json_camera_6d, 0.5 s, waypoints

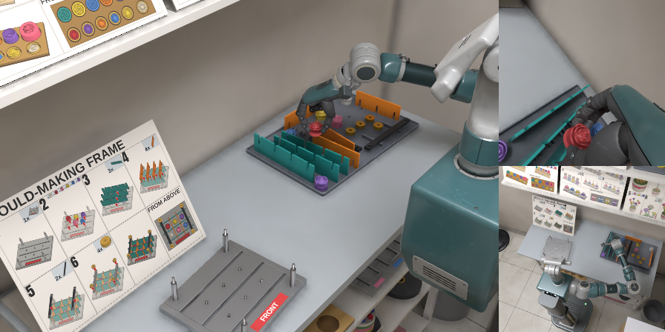R 167 -99 1607, 1 79 62, -93 -22 29, 23, tips 15 27 124, 24 63 125, 6 66 125, -10 42 56, -22 41 51. Base. Camera 1034, -1 -79 -61
{"arm": {"position": [0.167, -0.099, 1.607], "rotation": [-0.364, 0.577, -0.731, -0.932, -0.216, 0.293], "gripper": 0.023, "thumb": [0.015, 0.027, 0.124], "index": [0.024, 0.063, 0.125], "middle": [0.006, 0.066, 0.125], "ring": [-0.010, 0.042, 0.056], "little": [-0.022, 0.041, 0.051]}, "base": [0.000, 0.000, 0.000]}

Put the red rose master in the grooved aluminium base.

{"arm": {"position": [0.076, 0.004, 1.469], "rotation": [-0.303, 0.585, -0.752, -0.953, -0.179, 0.245], "gripper": 0.008, "thumb": [0.016, 0.037, 0.121], "index": [0.023, 0.057, 0.123], "middle": [0.006, 0.062, 0.124], "ring": [-0.010, 0.043, 0.056], "little": [-0.021, 0.040, 0.052]}, "base": [0.000, 0.000, 0.000]}
